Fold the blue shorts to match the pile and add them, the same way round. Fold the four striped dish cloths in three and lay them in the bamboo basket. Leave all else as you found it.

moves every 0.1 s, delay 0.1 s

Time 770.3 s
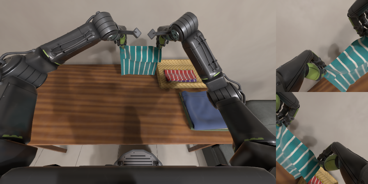C552 R533567383499592538482462591000t515539625i523550626m504550625r487547622l472549610e582578304 L484567383499593538486537408000t516464624i523449626m504449626r487453621l472451609e412551306 E500552

B499434501
B500436501
B500438501
B500441501
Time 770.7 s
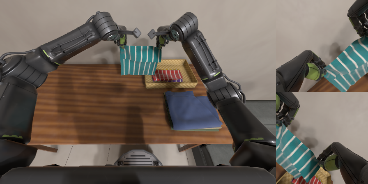C552 R533567383499592538482463591000t515539625i523550626m504550625r487547622l472549610e582578304 L484567383499593538486537408000t516464624i523449626m504449626r487453621l472451609e412551306 E500552

B500443501
B500447501
B499450501
B499453501
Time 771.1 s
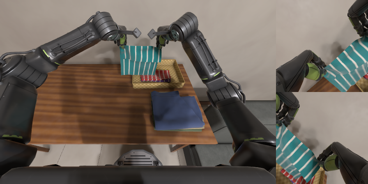C552 R533567383499593538482463591000t515539625i523550626m504550625r487547622l472549610e583578304 L484567383499593538486537408000t516464624i523449626m504449626r487453621l472451609e412551306 E500552

B500457501
B500462501
B500466501
B500470500
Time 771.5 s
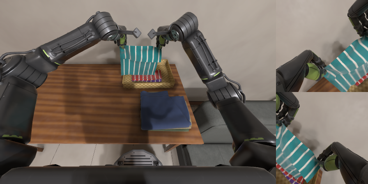C552 R533567383499593538482463591000t515539625i523550626m504550625r487547622l472549610e583578304 L484567383499593538486537408000t516464624i523449626m504449626r487453621l472451609e413551306 E500552

B500474500
B499479500
B500483501
B500488500
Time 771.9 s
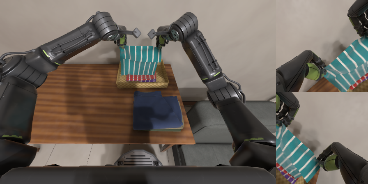C552 R533567383499593538482463591000t515539625i523550626m504550625r487547622l472549610e584578304 L484567383499593538486537408000t516464624i523449626m504449626r487453621l472451609e414551306 E500552

B500493500
hold
hold
hold
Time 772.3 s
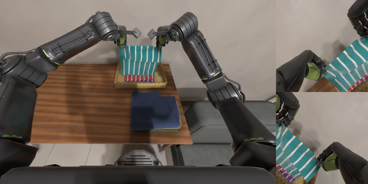C552 R533567383499593538482463591000t515539625i523550626m504550625r487547622l472549610e585578304 L484567383499593538486537408000t516464624i523449626m504449626r487453621l472451609e415551306 E500552

hold
hold
hold
hold
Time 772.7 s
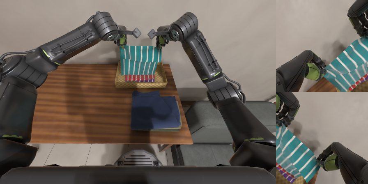C552 R533567383499593538482463591000t515539625i523550626m504550625r487547622l472549610e586578304 L484567383499593538486537408000t516464624i523449626m504449626r487453621l472451609e416551306 E500552

hold
hold
hold
hold
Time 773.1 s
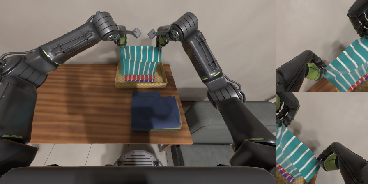C552 R533567383499593538482463591000t515539625i523550626m504550625r487547622l472549610e586578304 L484567383499593538486537408000t516464624i523449626m504449626r487453621l472451609e416551306 E500552

hold
R501501500 L500501500
R502505502501500500500 L501505502501500500500
R503510505502501500500 L503510505502501500500
R505514507 L504514508502501500500
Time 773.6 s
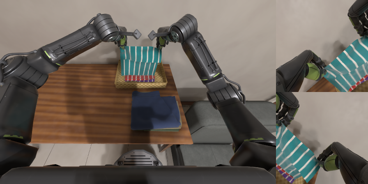C552 R534568384499592539482462591000t515539625i523550626m504550625r487547622l472549610e586578303 L484569384499592539486538409000t516464624i523449626m504449626r487453621l472451609e416552306 E500552

R505517508502502500500 L503516509502501500500
R505517509502502501500 L503517510502501500500
R503518510502501501500 L502516510503501500500
R502517510503501500500 L502517510503501500500
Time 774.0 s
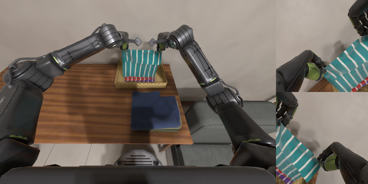C552 R536576388500591541484459590000t515539625i523550626m504550625r487547622l472549610e587582301 L486576388499591541485540410000t516464624i523449626m504449626r487453621l472451609e417556307 E500552

R501518510503501500500 L502517510
R501517510503500500500 L501518510502500499500
R501517511 L500517511503500499500
R501515512502500500500 L500516512503500500500
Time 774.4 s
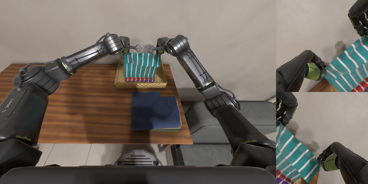C552 R537584393500590544485456589000t515539625i523550626m504550625r487547622l472549610e586587299 L486584393500590544484543411000t516464624i523449626m504449626r487453621l472451609e419561307 E500552

R500513514503500500500 L500513514503500500500e507504502
R500512515503500500500 L500511515503500500500e509503503
R499511516503500500500 L499510517503500500500
R499511516503500500500 L499512516503500500500
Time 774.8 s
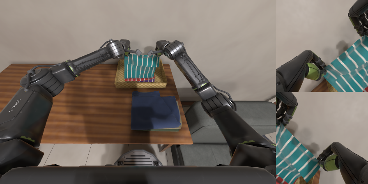C552 R537590400500588547485453587000t515539625i523550626m504550625r487547622l472549610e584588299 L486590400500588547484547413000t516464624i523449626m504449626r487453621l472451609e422564307 E500552

R499512515503500500500 L499512515503500500500
R499513515503500500500 L499513515503500500500
R499514514503500500500 L499513514503500500500
R499514513503501500500 L498514514503500500500
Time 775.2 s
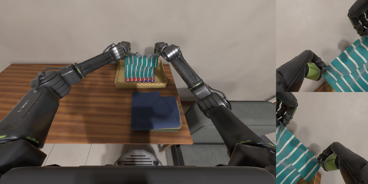C552 R536596407500586550484450585000t515539625i523550626m504550625r487547622l472549610e580589300 L486596408500586551484550415000t516464624i523449626m504449626r487453621l472451609e426567308 E500552

R499514513504501500500 L499514513503500500500
R499514514504500500500 L498514513503500500500
R499514514 L499514514503500500500
R499514514502500500500 L499515514
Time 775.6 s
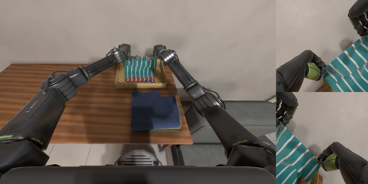C552 R536603414500584554485446583000t515539625i523550626m504550625r487547622l472549610e576590301 L486603414500584554483553417000t516464624i523449626m504449626r487453621l472451609e431571309 E500552

R499514513502500500500 L499514514502500499500
R499514513502500500500 L499513514503500499500
R499513513502500500500 L498513513
R499512512 L499512511
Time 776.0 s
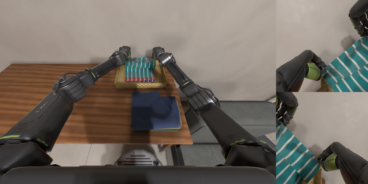C552 R535610421500583556485445582000t515539625i523550626m504550625r487547622l472549610e570589303 L485609421501583556484556419000t516464624i523449626m504449626r487453621l472451609e439574309 E500552

R500508508502500500500 L499509508501499500500
R499505504 L499505504
R500501501 L499501500501500500500
hold
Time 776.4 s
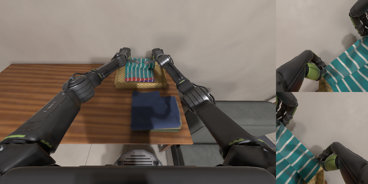C552 R535614425500582557484443581000t515539625i523550626m504550625r487547622l472549610e565586304 L485613425500582557484556419000t516464624i523449626m504449626r487453621l472451609e447575309 E500552

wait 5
L499498498
hold
hold
L500498498
hold
R500500497 L500500497
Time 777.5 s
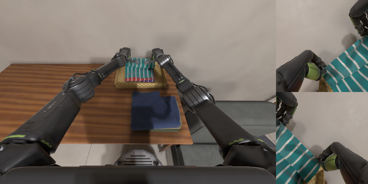C552 R535613425500582558484443581000t515539625i523550626m504550625r487547622l472549610e564586305 L485613425500582557484557419000t516464624i523449626m504449626r487453621l472451609e447575310 E500552

R499502495 L499502495501500500500
R499504491501501500500 L498505491
R498505487 L498507486502500501500
R498506483501500500500 L498506483e482510495
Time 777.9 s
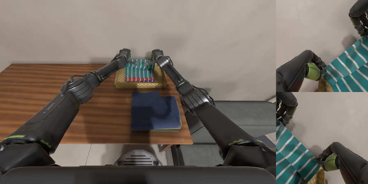C552 R535615422501581558485443581000t515539625i523550626m504550625r487547622l472549610e565588303 L485615423500581558484557420000t516464624i523449626m504449626r487453621l472451609e445576309 E500552

R499503482502500500500 L499503482502500500500e481508494
R500502481 L499502481
R499503482e511511490 L499503481
R499505483499500500500e510508492 L499505482499500500500
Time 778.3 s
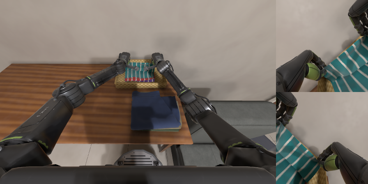C552 R534617415501580560485441579000t515539625i523550626m504550625r487547622l472549610e569596298 L484617416500580560484559421000t516464624i523449626m504449626r487453621l472451609e436581306 E500552

R499506483498500500500 L499506483498500500500
R499507483497500500500 L499507484497500500500
R499508484497500500500 L500508485497500500500
R500509486497500500500 L499509485497500500500
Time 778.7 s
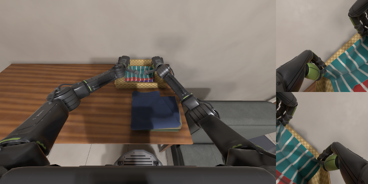C552 R534620408501582557485444581000t515539625i523550626m504550625r487547622l472549610e574601294 L484620409500582558484557419000t516464624i523448626m504449626r487453621l472451609e430584304 E500552

R500510486497500500500 L499511486496500500500
R499510487497499500500 L499511487496500500500
R499512487496500500500 L499511488497500500500
R499513489496500500500 L499512488496500500500
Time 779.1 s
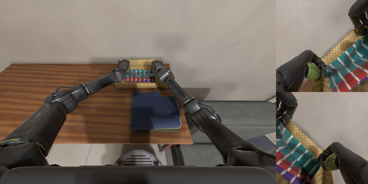C552 R534625403500585553485447584000t515539625i523550626m504550625r487547622l472549610e576604291 L483625403500584554484553417000t516464624i523448626m504449626r487453621l472451609e427586302 E500552

R499513489496500500500 L500513489496500500500
R500512490496500500500 L500513490496500500500
R500511490497500500500 L500512490497500500500e499501499
R500509491498500500500 L499509492498500500500
